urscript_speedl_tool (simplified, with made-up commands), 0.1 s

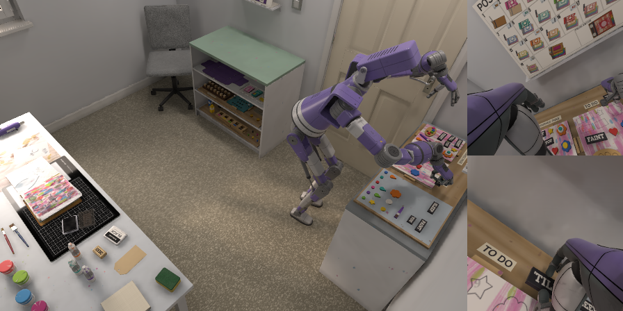R 1103 1373 1136, 1 100 -1, 71 -2 -70, 13, tips 17 27 107, 17 66 108, 6 45 63, -10 43 56. L 1086 1041 1419, 0 100 0, -84 0 54, 96, tips 15 12 123, 21 -106 124, 4 -106 125, -13 -107 122. Base. Camera 1440, 1 72 70, 100 -1 0

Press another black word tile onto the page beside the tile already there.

right: speedl(in_tool([0.215, -0.111, -0.002, 0.04, 0.00, 0.08]), a=5)
right: rq_move(255)
right: set_thumb([0.000, 0.000, 0.000])
right: set_index([0.000, 0.000, 0.000])
right: set_middle([0.000, 0.000, 0.000])
right: set_ring([0.000, 0.000, 0.000])
left: speedl(in_tool([0.000, 0.000, 0.000, 0.00, 0.00, 0.00]), a=5)
left: rq_move(0)
left: set_thumb([0.000, 0.000, 0.000])
left: set_index([0.000, 0.000, 0.000])
left: set_middle([0.000, 0.000, 0.000])
left: set_ring([0.000, 0.000, 0.000])
set_base([0.000, 0.000, 0.00])
